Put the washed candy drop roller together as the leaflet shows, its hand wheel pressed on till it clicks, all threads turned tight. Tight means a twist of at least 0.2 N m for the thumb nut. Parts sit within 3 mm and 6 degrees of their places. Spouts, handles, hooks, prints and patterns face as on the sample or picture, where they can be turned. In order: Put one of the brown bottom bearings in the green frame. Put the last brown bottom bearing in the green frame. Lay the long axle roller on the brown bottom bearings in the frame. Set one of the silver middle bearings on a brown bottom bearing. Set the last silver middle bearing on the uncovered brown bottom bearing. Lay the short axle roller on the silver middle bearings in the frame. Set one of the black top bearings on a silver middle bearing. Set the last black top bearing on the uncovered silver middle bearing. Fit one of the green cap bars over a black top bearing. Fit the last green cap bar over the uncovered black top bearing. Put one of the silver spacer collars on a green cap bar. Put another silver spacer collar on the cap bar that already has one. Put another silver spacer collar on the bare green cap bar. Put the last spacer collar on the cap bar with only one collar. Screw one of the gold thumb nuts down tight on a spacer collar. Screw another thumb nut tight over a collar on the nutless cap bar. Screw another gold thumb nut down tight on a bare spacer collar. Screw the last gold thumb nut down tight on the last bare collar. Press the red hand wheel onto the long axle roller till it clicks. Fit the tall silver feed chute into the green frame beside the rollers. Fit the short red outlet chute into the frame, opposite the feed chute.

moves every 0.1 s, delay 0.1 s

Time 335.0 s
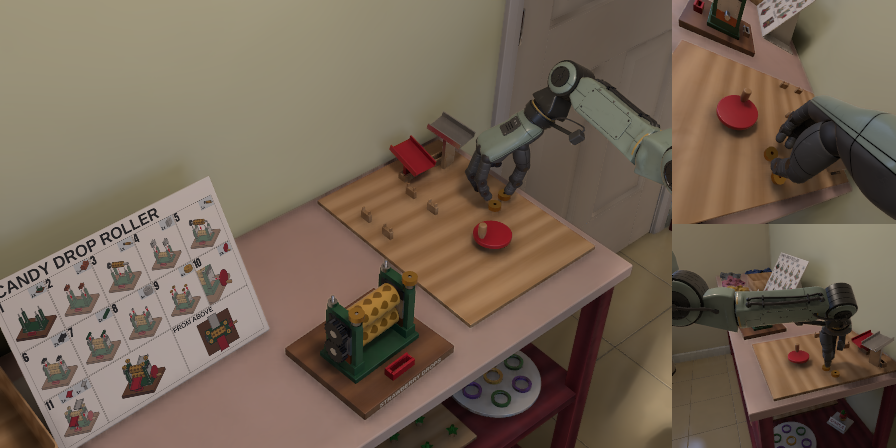C541 R577822653500600500401500485027t519533648i531579650m508579649r487549580e646757586

R500505499
R499511498
R499513498
R499513498
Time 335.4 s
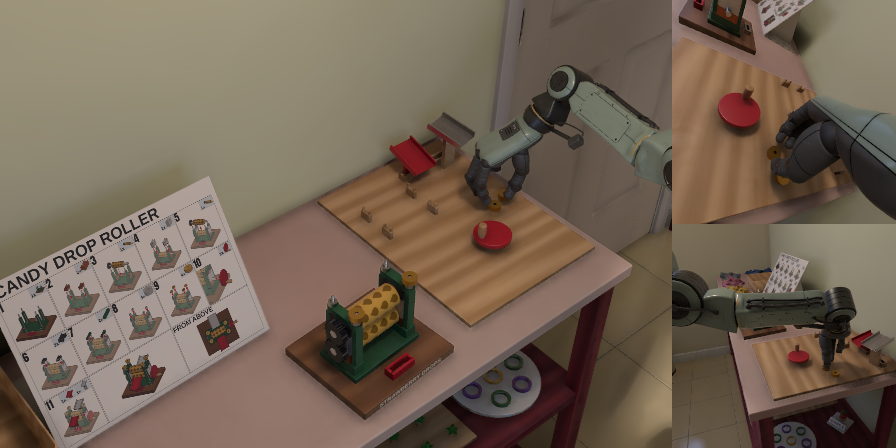C541 R577826652500600500401500485027t519533648i531579650m508579649r487549580e646757586

R500512499
R500510500t500501500i500499500m500499500
R500505500500500500500t500505500i500496500m500496500
Rt500508500i500492500m500492500
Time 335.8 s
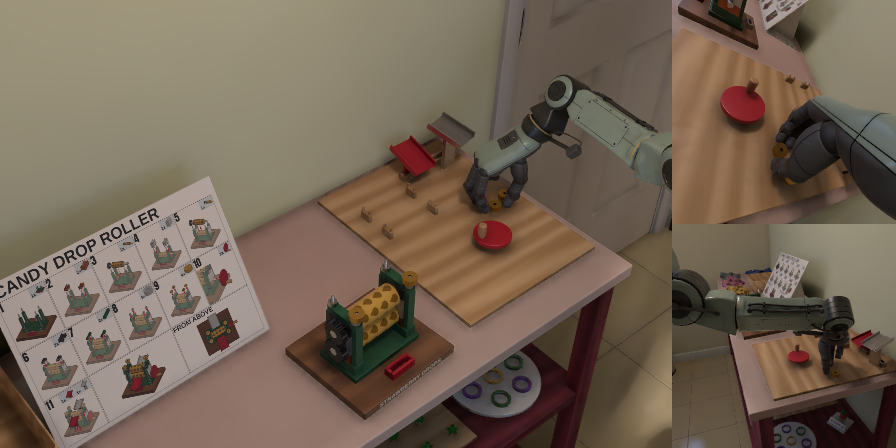C541 R577830652500600500401500485025t519533649i531578650m508578650r487549580e645756587

hold
Rt501511497i499496498m500497498r500500499
Rt503526491i498491496m500492495r500500496
Rt505539483i497484493m499485492
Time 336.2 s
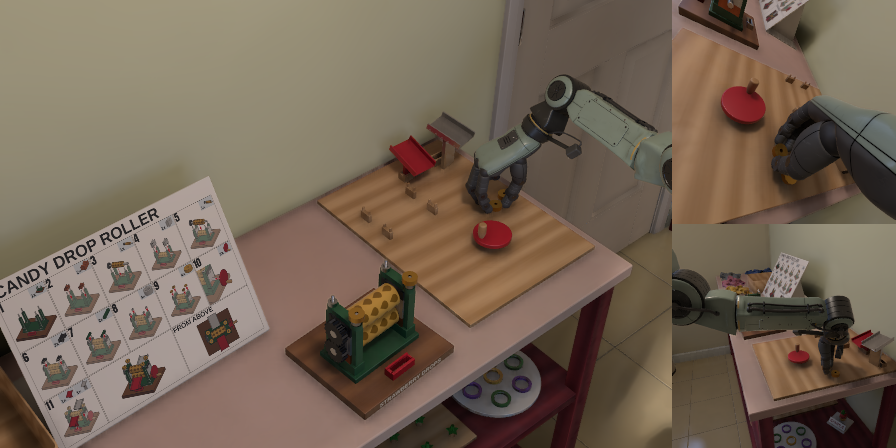C541 R577830652500600500401500485017t519538648i531575649m508574649r487549578e646756587

Ri497481493m499484492r500500496
R500500500t504537484i497479493m499482492r500500497
R500495500t504536484r500500497
R499489500i497479492r500501497
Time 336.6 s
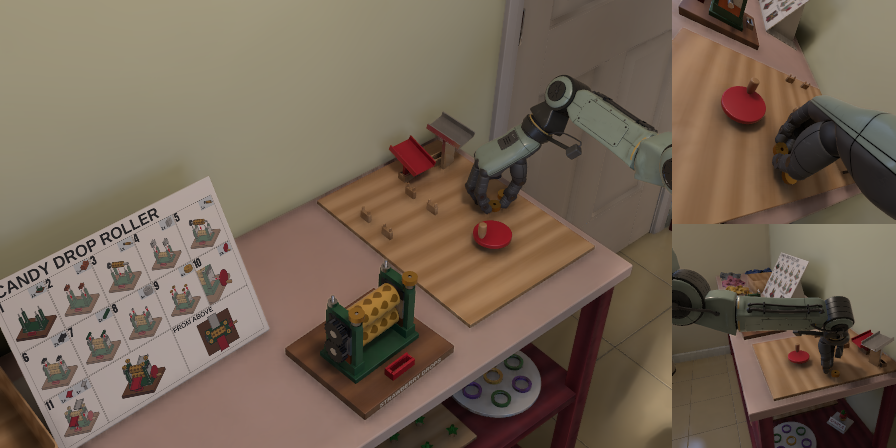C541 R577829652500600500401500485016t520539648i531575650m508573649r487549574e646757587

R497481497500498500500
R494475492499495500500r500501497
R485475480500488500500
R476478469500481500500r500501497
